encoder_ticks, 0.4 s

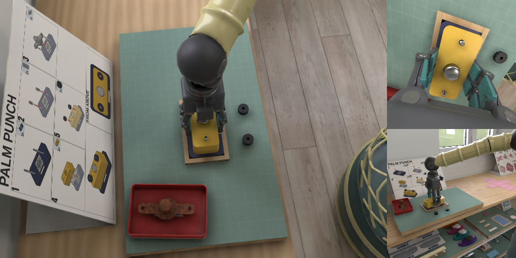R joints 118 17 59 88 -61 -71 -36, 789 40 74, 0 0 -100, -100 -10 0, 55. Torso joints 457. Camera 791 510 964, 2 -45 -89, -100 1 -3
3387,2236,2723,3051,1354,1237,1636,55,457

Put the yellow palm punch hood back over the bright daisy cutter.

3386,2236,2723,3051,1353,1238,1636,68,456
